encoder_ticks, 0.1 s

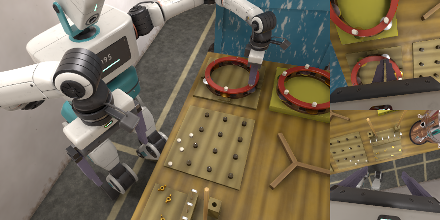R joints 140 29 -118 76 -49 101 -140, 470 -200 318, 0 0 -100, 0 -100 0, 128. L joints 106 70 -104 92 -85 90 -137, 460 434 77, 1 0 -100, 37 -93 0, 8. Torso joints 245. Base. Camera 782 -298 820, -50 41 -76, 72 69 -11
3638,2382,710,2917,1486,3195,460,128,3252,2842,864,3095,1084,3075,491,8,245,0,0,2048

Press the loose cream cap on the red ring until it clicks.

3638,2382,710,2917,1486,3195,460,128,3252,2842,863,3094,1084,3075,491,3,245,0,0,2048
